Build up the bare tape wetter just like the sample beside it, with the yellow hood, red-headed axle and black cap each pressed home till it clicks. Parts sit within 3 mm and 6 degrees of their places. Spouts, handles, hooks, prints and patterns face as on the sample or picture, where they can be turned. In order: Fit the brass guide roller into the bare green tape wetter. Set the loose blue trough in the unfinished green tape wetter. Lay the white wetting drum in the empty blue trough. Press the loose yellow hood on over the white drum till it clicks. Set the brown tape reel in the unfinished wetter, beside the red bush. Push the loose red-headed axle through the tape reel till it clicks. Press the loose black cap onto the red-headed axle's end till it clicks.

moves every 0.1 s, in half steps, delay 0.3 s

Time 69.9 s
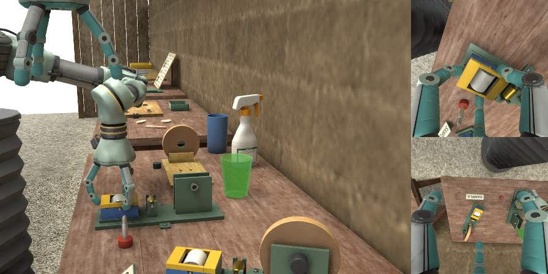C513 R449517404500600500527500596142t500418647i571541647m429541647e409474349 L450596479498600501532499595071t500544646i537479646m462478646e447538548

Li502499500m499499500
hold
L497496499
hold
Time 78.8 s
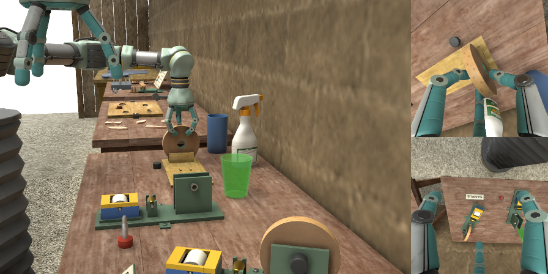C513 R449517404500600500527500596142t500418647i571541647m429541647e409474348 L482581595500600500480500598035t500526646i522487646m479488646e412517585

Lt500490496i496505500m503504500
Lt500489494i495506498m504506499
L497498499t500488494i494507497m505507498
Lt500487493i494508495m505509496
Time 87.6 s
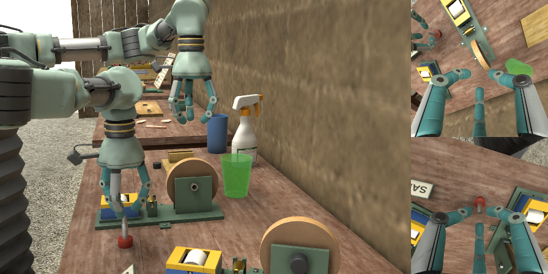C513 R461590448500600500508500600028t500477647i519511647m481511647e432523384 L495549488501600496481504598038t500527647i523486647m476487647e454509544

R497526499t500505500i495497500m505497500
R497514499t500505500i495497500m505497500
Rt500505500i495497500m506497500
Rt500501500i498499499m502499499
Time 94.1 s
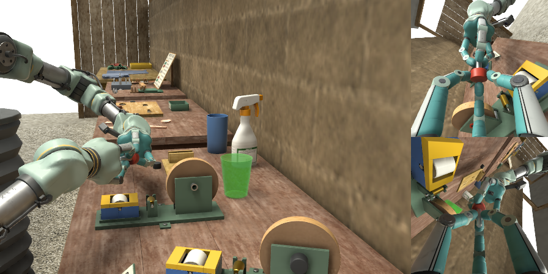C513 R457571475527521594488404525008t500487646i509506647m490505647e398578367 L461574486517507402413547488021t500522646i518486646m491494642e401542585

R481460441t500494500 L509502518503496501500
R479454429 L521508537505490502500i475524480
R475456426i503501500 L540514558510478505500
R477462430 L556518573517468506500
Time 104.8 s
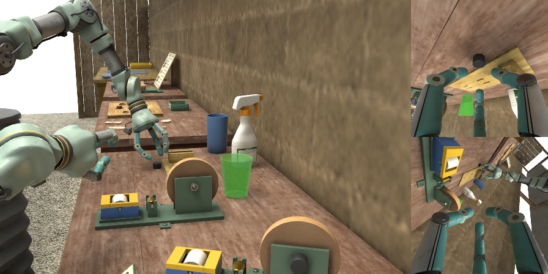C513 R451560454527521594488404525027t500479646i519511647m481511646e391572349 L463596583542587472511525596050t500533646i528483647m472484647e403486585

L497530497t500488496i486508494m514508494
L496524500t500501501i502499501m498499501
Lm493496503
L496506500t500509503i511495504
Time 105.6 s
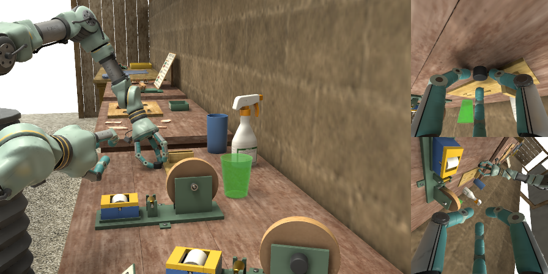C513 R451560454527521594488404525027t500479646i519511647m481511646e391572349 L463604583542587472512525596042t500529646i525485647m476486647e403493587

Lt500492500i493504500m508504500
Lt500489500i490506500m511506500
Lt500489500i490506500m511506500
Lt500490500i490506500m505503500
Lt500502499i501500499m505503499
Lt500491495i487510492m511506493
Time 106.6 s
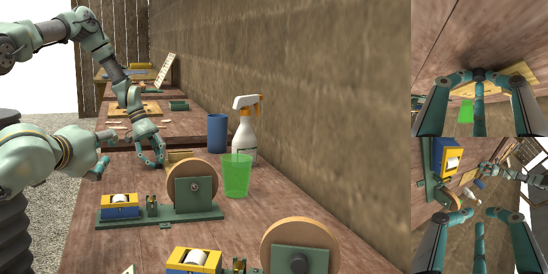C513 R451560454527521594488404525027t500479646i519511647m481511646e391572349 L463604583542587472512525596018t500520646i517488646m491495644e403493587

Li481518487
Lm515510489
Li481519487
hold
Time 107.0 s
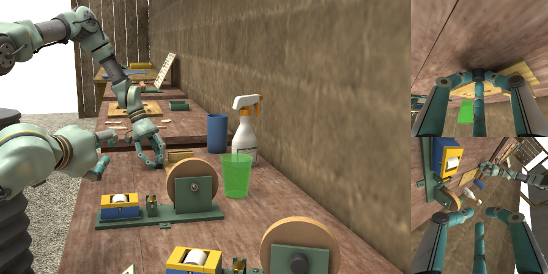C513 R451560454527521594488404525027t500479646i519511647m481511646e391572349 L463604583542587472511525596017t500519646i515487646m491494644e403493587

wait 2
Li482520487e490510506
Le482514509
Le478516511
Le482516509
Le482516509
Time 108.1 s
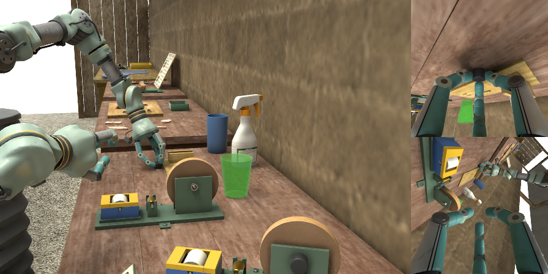C513 R451560454527521594488404525027t500479646i519511647m481511646e391572349 L463604583542587472512525596017t500519646i516488646m491494644e399496589

Le481516507
Li481520486m513510490e483516507
Le485516506
Le485516506
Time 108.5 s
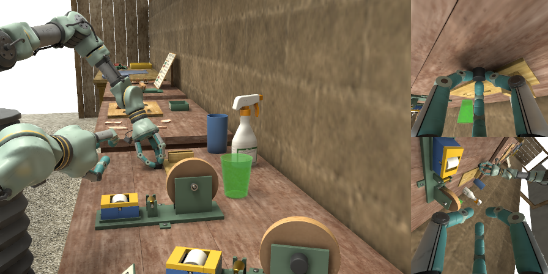C513 R451560454527521594488404525027t500479646i519511647m481511646e391572349 L463604583542587472512525596017t500519646i517489647m492494644e395498590

Le483520507
hold
Le485520506
Le487518505
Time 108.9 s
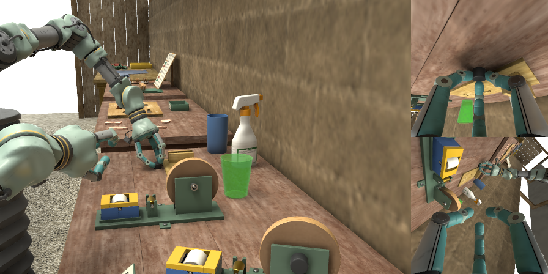C513 R451560454527521594488404525027t500479646i519511647m481511646e391572349 L463604583542587472511525596017t500519646i517489647m492494644e393500591

Le485522506
Lt500481490m512510491e487522505
Le487524505
Le483522505
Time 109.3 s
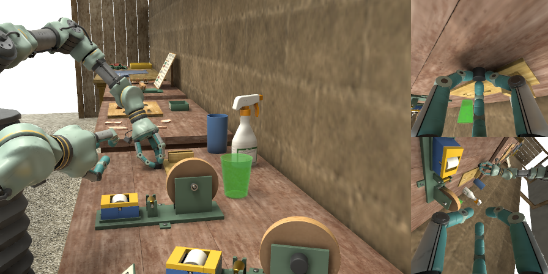C513 R451560454527521594487404525027t500479646i519511647m481511646e391572349 L463604583542587472511525596017t500519646i517489647m492494644e389503592

Le483524505
Le484524504
Le484524504
Le484524504
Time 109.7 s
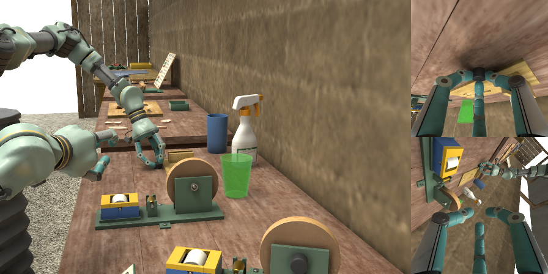C513 R451560454527521594488404525027t500479646i519511647m481511646e391572349 L463604583542587472511525596017t500519646i517489647m492495644e386506593

L499496496t500480490i481521486m511509492e484524504
L501480487502500499500e486512501
L505458470504502500500e486498501
L515440440513504501500e497482499
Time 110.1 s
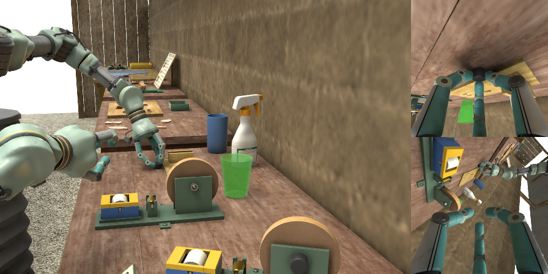C513 R451560454527521594488404525027t500479646i519511647m481511646e391572349 L463604583542587472512525596017t500519646i517489647m492495644e383509593

L525432409520508503500e512480498
L531434383529510504500e539490496
L539436369536512503500
L543436363540512504500
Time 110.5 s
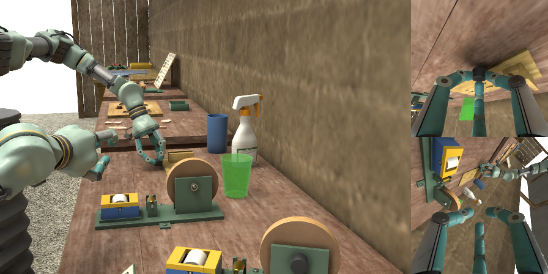C513 R451560454527521594487404525027t500479646i519511647m481511646e391572349 L464599579541587474512523597017t500519646i517489647m492495644e380510594

L546440360542512503500t500479489m510510492
L545440356543514507500
L546440353544514509500
L543440352545514510500
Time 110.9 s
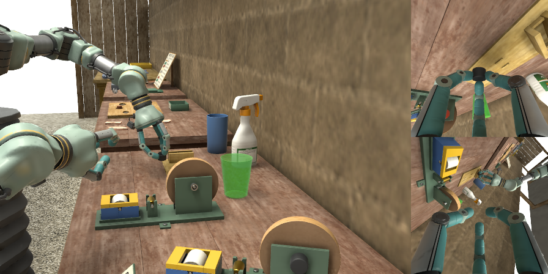C513 R451560454527521594487404525027t500479646i519511647m481511646e391572349 L470589559537592488519506598017t500519646i517489647m492495644e388509593

L543442350546514512500t500477487i479522483m512511491
L541442351544516515500t500475486i476524481m514512489
L540442349544516519500t500473484i473525478m517514486e683466336
L540442349545516521500t500477487i477523481m513512489e662422316
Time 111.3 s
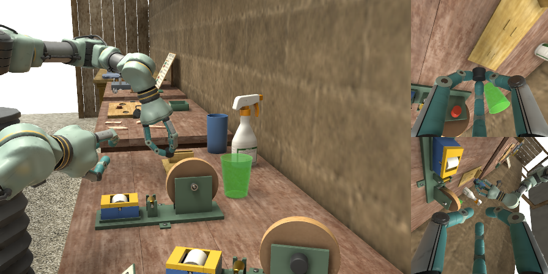C513 R451560454527521594488404525027t500479646i519511647m481511646e391572349 L478580536533594508528482594017t500519646i517489647m492495644e414516584

L541440351545516521500t500481490i482521485m509509493e639386295
L541440353543514522500e609380284
L541446353541514523500t500479489m508509493e582404275
L542472355538512522500e559444271
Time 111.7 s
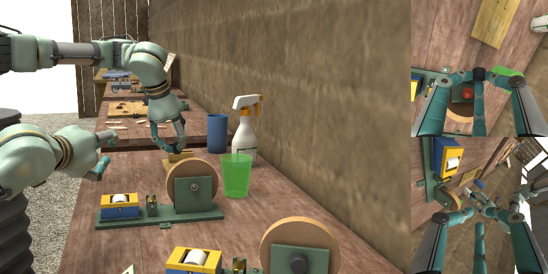C513 R451560454527521594488404525027t500479646i519511647m481511646e391572349 L486571508524592531541461583017t500519646i517489646m492495644e450509551

L539506358537512522500t500478488i481522485m509510493
L531552387532512522500
L520586426528510521500t500475486i478523482m512511490
L510602464522508519500t500473484i475525479m516511488
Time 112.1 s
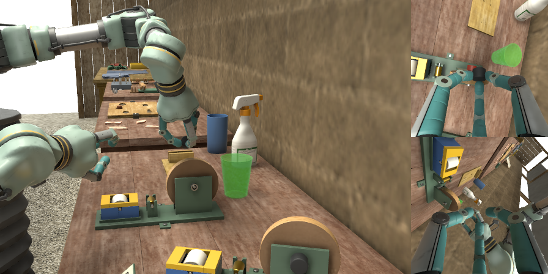C513 R451560454527521594487404525027t500479646i519511647m481511646e392572349 L493563488516586549551450570017t500519646i517489646m492495644e460497523

L503600492518508514500i474525478m517512487
L498586505513506510500t500477488i477524481m514510490
L495570510509504507500t500481491i482522486m509507494
L497546508
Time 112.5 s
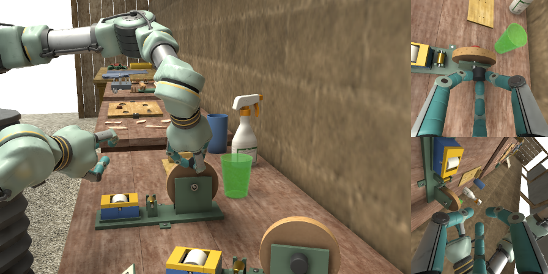C513 R451560453527521594488404525027t500479646i519511647m481511646e392572349 L497577472508577564562446557016t500519646i517489646m491496644e463507493

Lt500479489
Lt500478488i482522485m508507494
hold
L496498501
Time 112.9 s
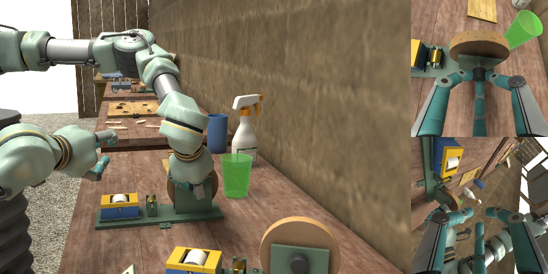C513 R451560454527521594487404525027t500479646i519511647m481511646e391572349 L497588474506573568566446552017t500519646i517490646m491496644e463514489

hold
L497498503
L497496510502500499500
L498494516504498499500
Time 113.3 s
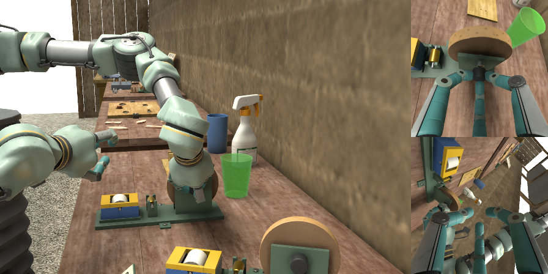C513 R451560454527521594487404525027t500479646i519511647m481511646e391572349 L497589474506573568566446552017t500519646i517489646m491496644e463514489

L496494519
L496496517
L495500510
L498504505
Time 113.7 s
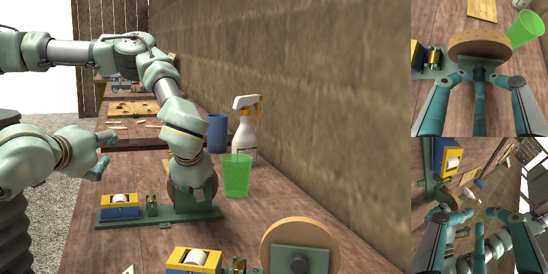C513 R451560454527521594488404525027t500479646i519511647m481511646e391572349 L497589475506572569566445552017t500519646i517489646m491496644e463514490

L498508505t501478488i479523483m510508493
L500510504503498501500t501479489i481522485m508506495
L500508504511496502500i480523484m509506494
L500510504521494505500t501476486i477524481m511507492
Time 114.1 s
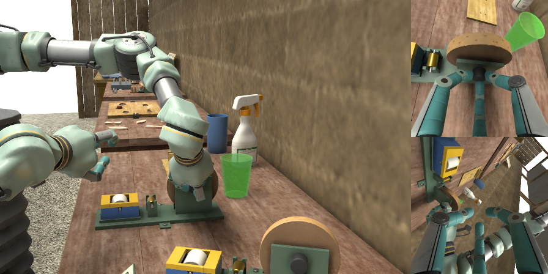C513 R451560454527521594487404525027t500479646i519511647m481511646e391572349 L497589477506572569565445552017t500519646i517489646m491496644e463514491

L498508505528492506500t501473484i474526477m509505494
L497506503528494506500t501473484i472527475
L496504506526494505500t501474485m507503496
L497502508520494503500t501474485i473527476
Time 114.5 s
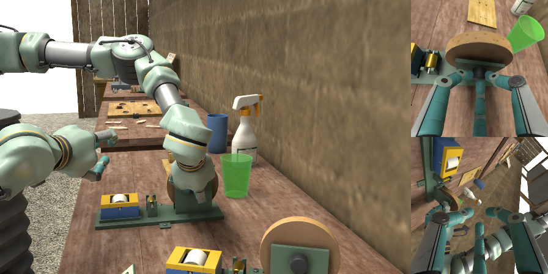C513 R451560454527521594487404525027t500479646i519511647m481511646e391572349 L497590477503567574565442549013t500519646i518490647m496500641e462516487

Lt501474485m507502497
hold
Lt501473484i473527475m506501498
L495500508501500502500
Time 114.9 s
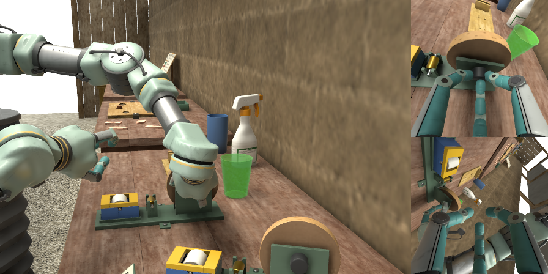C513 R451560453527521594488404525027t500479646i519511647m481511646e391572349 L498590477499556583565437543013t500519646i518490646m496500641e460520477

hold
Lt501473484i474528475m505500499
hold
L494500517t501473484m504499500
L491500531
L487500544t501474484m503498500
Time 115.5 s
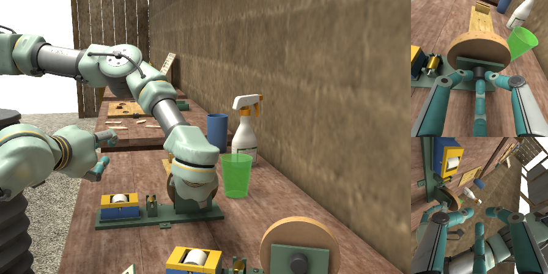C513 R451560453527521594487404525027t500479646i519511647m481511646e391572349 L498590477498555584565437542013t500519646i518490646m496500641e459521475

L487500554t501477487i477525480m499496503
L486502559t500484493i479513488m510503495
Lt500488495i485510492m506501499
L490504540t500493497i491508495m502499502
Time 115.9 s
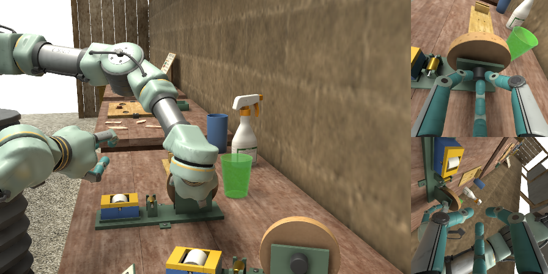C513 R451560452527520594488404524027t500479646i519511647m481511646e391572349 L497590478499555583566437542013t500518646i517489646m494499640e460519478

L492504524t500496499i495507498m499497505
L495506510
L496506501i495508497
L496506500
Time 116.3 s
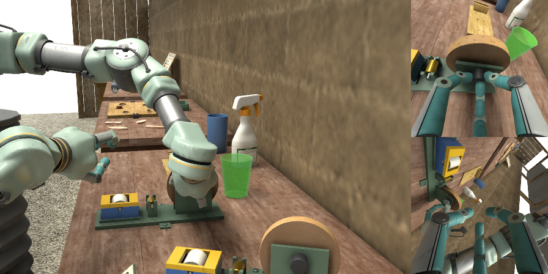C513 R451560452527520594488404524027t500479646i519511647m481511646e392572349 L497590478500556583566438542015t500518646i515486646m492497639e461518479

hold
hold
hold
Li494505497m499498502
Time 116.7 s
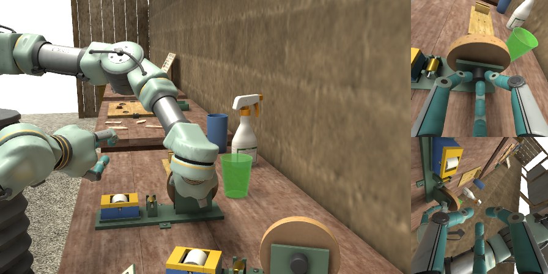C513 R451560454526521594487404525027t500479646i519511647m481511646e392572350 L497590478498555583565437543015t500519647i516487647m494498640e459521475

hold
L496502506t500496498i496503498m500500501
Lt500499500i499501500m500501500
Lt500501500i501500500m499499500
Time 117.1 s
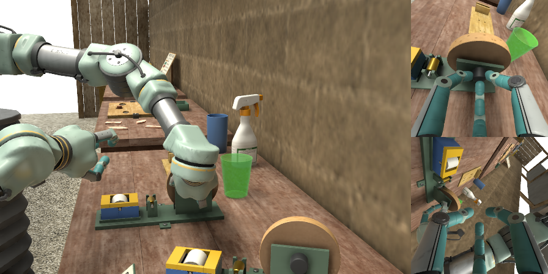C513 R451560454526521594487404525027t500479646i519511647m481511646e392572349 L497590478498555584565437542016t500520647i517488647m493497642e459521475

L497500503t500502500i502499500m497498500
Lt500503500i503498500m496497501
Lt500505499i504497499m492496501
L498498501t500514499i511494499m483490503
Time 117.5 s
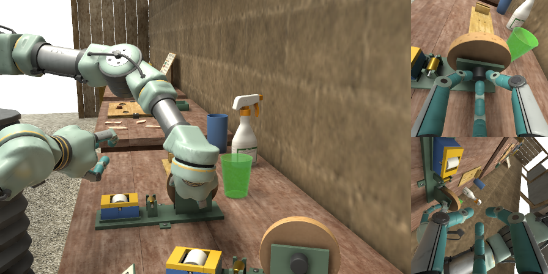C513 R451560454527521594487404525027t500479646i519511647m481511646e391572349 L497590478498554584565437542018t500521647i518488647m493497642e459521475

L497496499t500518500i516492500m477486504
L497490493t500513500i513494500m481488503
L499478481m488492501
L501466470i503499500
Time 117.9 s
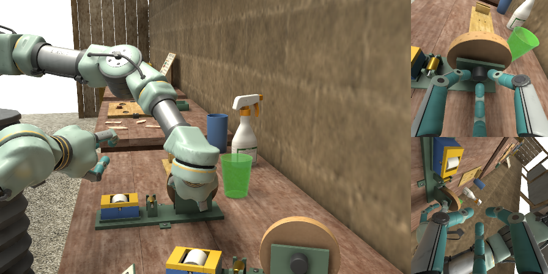C513 R451560454527521594488404525027t500479646i519511647m481511646e391572349 L497591478498554584565437542032t500528646i523485646m485492643e459522474

L500458461i501500500m497498500
L500458461
L499462464
L500468472
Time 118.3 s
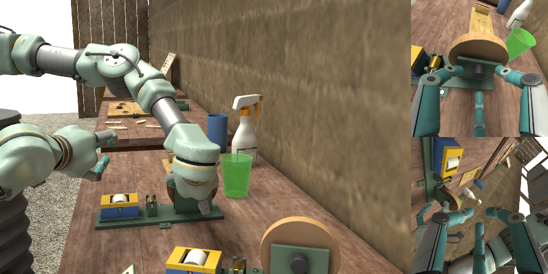C513 R451560454527521594487404525027t500479646i519511647m481511646e391572349 L498587474498555584565437543065t500541647i535479647m466480646e457520470

hold
L498488494
hold
hold
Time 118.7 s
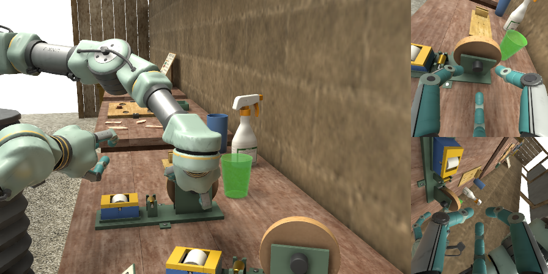C513 R451560454527521594487404525027t500479646i519511647m481511646e391572349 L499582468498555584565437542066t500541646i535479647m465479646e455518464

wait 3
L496498506
L495500508
hold
hold
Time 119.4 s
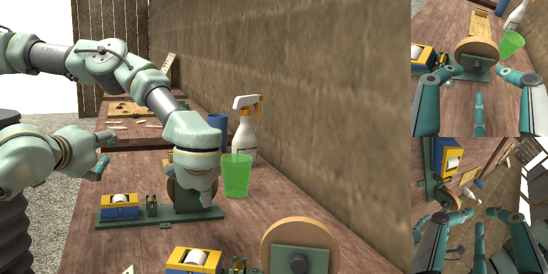C513 R451560454527521594487404525027t500479646i519511647m481511646e391572349 L499581467498555584565437542066t500541646i535479647m465479646e455518464

hold
hold
hold
hold
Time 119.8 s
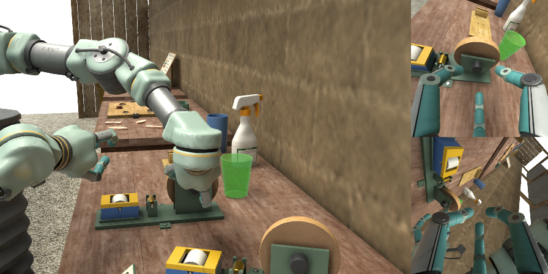C513 R451560454527521594487404525027t500479646i519511647m481511646e391572349 L499581468498555584565437543066t500541646i535479647m465479646e455518465

hold
hold
hold
hold
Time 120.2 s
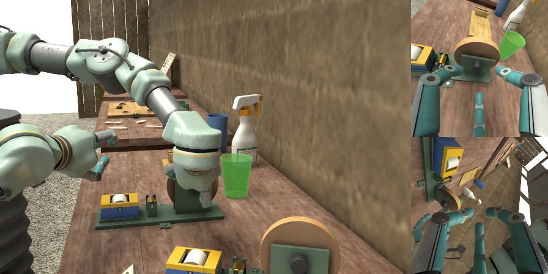C513 R451560454527521594487404525027t500479646i519511647m481511646e391572349 L498581468498555584565437543066t500541646i535479647m465479646e455518465

hold
hold
hold
hold
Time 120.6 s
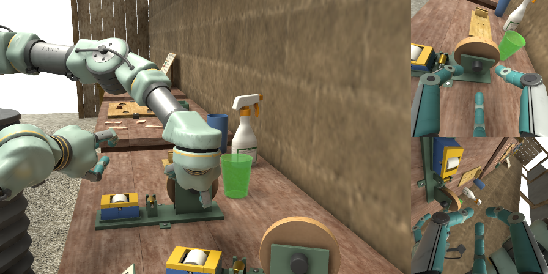C513 R451560454527521594487404525027t500479646i519511647m481511646e391572349 L498581468498555584565437543066t500541646i535479647m465479646e455518465

done
